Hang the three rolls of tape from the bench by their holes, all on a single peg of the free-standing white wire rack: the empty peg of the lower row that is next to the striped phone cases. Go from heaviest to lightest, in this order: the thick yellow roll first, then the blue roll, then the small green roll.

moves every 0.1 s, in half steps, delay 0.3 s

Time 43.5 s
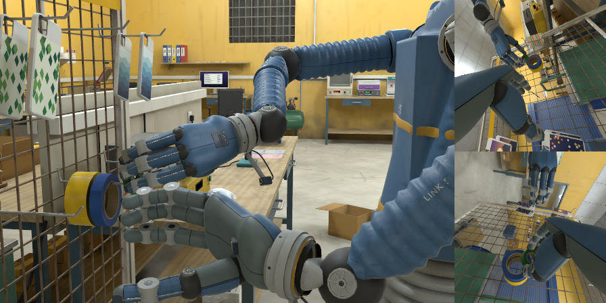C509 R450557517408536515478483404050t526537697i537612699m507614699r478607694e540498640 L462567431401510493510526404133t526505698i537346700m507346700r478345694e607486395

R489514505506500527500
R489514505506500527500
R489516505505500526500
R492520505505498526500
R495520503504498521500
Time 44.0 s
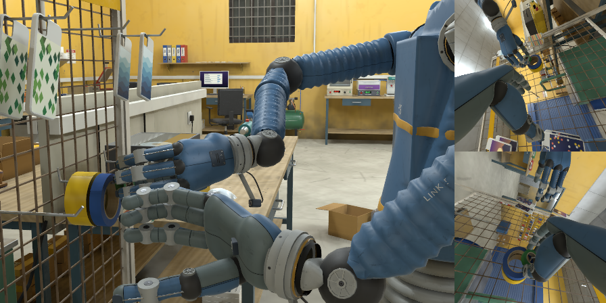C509 R446560518403520516480482404050t526537697i537612699m507614699r478607694e541505638 L462567431401510493510526404133t526505698i537346700m507346700r478345694e607487395

R498518504504500517500
R499510503503500512500
R501506502e508522480
hold
hold
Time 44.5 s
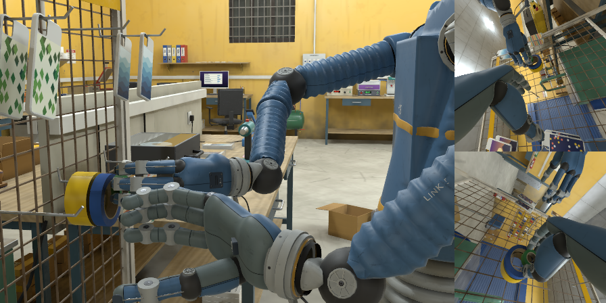C509 R444564518401503516484482403050t526537697i537612699m507614699r478607694e543512633 L462567431401510493510526404133t526505698i537346700m507346700r478345694e607486395

R504498502
hold
Rt501516497i500490498m501493498
Rt501500500i500499500m500499500
Rt500499500i500501500m500501500r500502500
Rt500498500i500503500m500503500r500503500
Rt500497500i500504500m500504500r500505500
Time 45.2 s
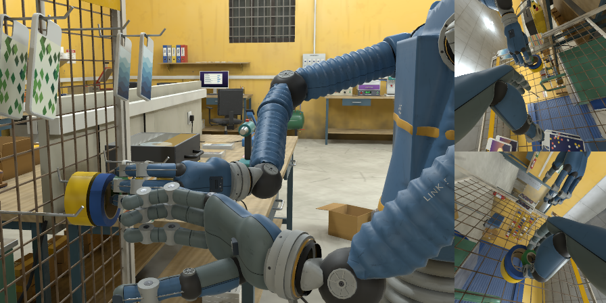C509 R444564518401501516484483403050t525537697i537612699m507614699r478607694e544514633 L462567431401509493510526404133t526505698i537346700m507346700r478345694e606486395

Rt501494500i500507500m500506500r500511500
Ri500506500r500512500
hold
hold
hold
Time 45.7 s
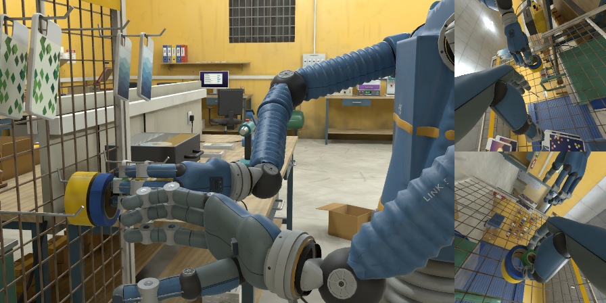C509 R444565518401502516484483403061t525531697i537618700m507620700r478614694e544514633 L462567431401510493510526404133t526505698i537346700m507346700r478345694e606486395

R508496502t500495501i500504500m500504500r500504500
R519496500
R537496495500502500500
R558496491500504500500
R578494485500506500500i500501500e508514483
R597494480499506498500e509520477
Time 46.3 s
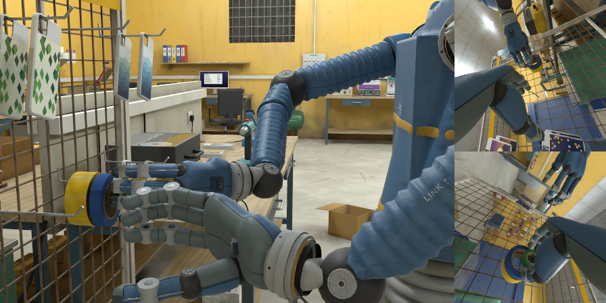C509 R445565518401502516484483403074t526525698i537624700m506625700r478625694e544514633 L462567431401509493510526404133t526505698i537346700m507346700r478345694e606486395

R602494481e509520477
R598496481e510518475
R579498486e510518475
R558498491e508516476
R536498496e506510477
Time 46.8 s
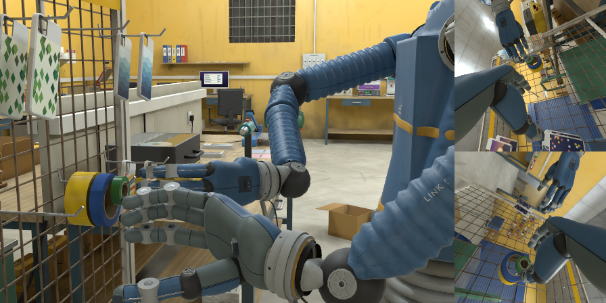C509 R463564514402503518482482403076t526523698i537626700m506626700r478626694e544516632 L462567431401509493509526404133t526505698i537346700m507346700r478345694e606487395

Re505508482
R508496502
hold
hold
R503496501
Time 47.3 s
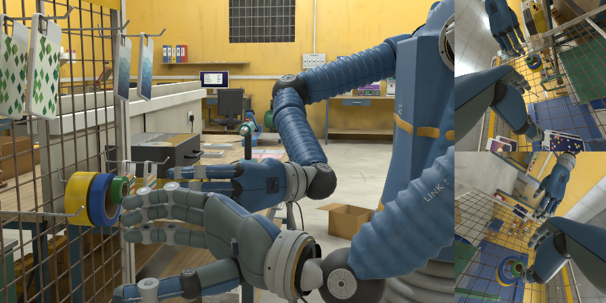C509 R473564512402503519481482403076t526523698i537626700m506626700r478626694e545517630 L462567431401509493510526404133t526505698i537346700m507346700r478345694e606487395

hold
hold
R504494502
hold
hold
hold
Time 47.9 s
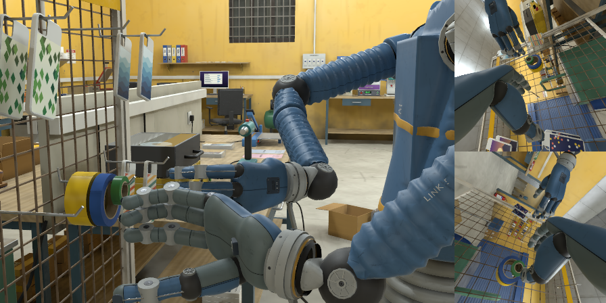C509 R473564512402503519481482403076t526523698i537626700m506626700r478626694e545518630 L462567431401509493510526404133t526505698i537346700m507346700r478345694e606487395

hold
hold
hold
hold
hold
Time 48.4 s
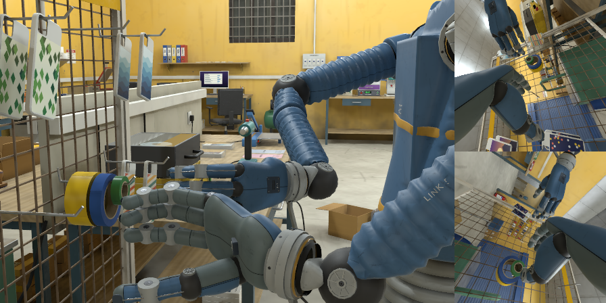C509 R473564512402503519481482403076t526523698i537626700m506626700r478626694e545517630 L462567431401509493510526404133t526505698i537346700m507346700r478345694e606487395

hold
hold
hold
hold
hold
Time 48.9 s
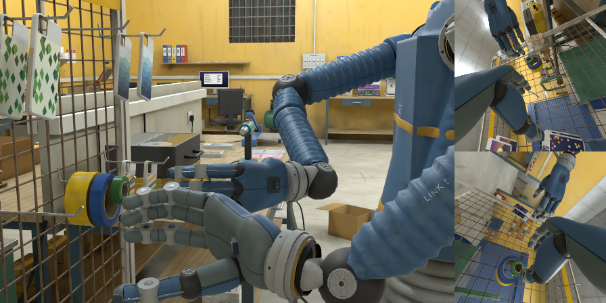C509 R473564512402503519481482403076t526523698i537626700m506626700r478626694e545517630 L462567431401509493510526404133t526505698i537346700m507346700r478345694e606487395

done
